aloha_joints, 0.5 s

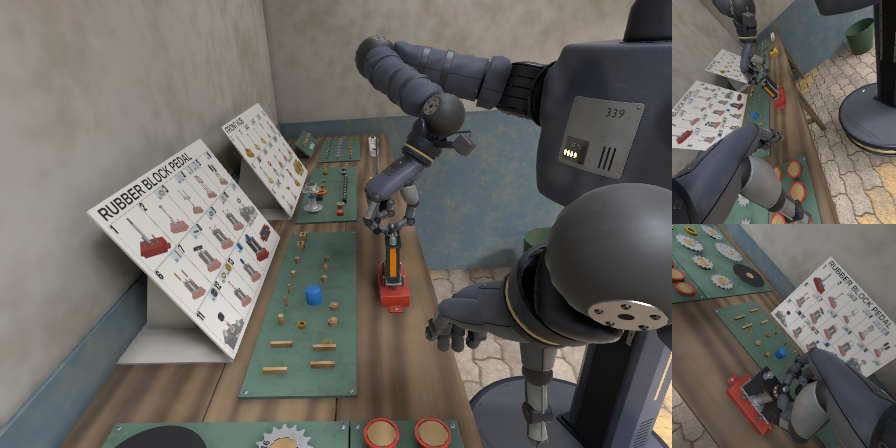R joints 109 37 -110 134 58 -80 104, 439 -102 121, -1 0 -100, 100 -4 -1, 4, tips 17 33 106, 18 60 108, 6 44 64, -10 43 57, -22 41 52. L joints 53 48 -30 92 99 -102 -59, 496 264 141, 1 0 -100, 11 99 0, 96, tips 15 12 123, 21 -106 124, 4 -106 125, -13 -107 122, -28 -104 102. Torso joints 640. Base. Camera 708 494 447, -24 -87 -42, -95 30 -7
[0.916, 0.839, -0.519, 1.612, 1.734, -1.787, -1.031, 1.00, 0.015, 0.012, 0.123, 0.021, -0.106, 0.124, 0.004, -0.106, 0.125, -0.013, -0.107, 0.122, -0.028, -0.104, 0.102, 1.896, 0.654, -1.919, 2.333, 1.016, -1.403, 1.814, 0.04, 0.017, 0.033, 0.106, 0.018, 0.060, 0.108, 0.006, 0.044, 0.064, -0.010, 0.043, 0.057, -0.022, 0.041, 0.052, 0.640, 0.000, 0.000, 0.000]

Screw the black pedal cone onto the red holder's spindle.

[0.918, 0.839, -0.519, 1.611, 1.735, -1.789, -1.030, 1.00, 0.015, 0.012, 0.123, 0.021, -0.106, 0.124, 0.004, -0.106, 0.125, -0.013, -0.107, 0.122, -0.028, -0.104, 0.102, 1.953, 0.308, -1.959, 2.060, 1.504, -1.755, 2.686, 0.00, 0.018, 0.037, 0.104, 0.019, 0.054, 0.105, 0.006, 0.045, 0.064, -0.010, 0.043, 0.056, -0.022, 0.042, 0.051, 0.638, 0.000, 0.000, -0.001]
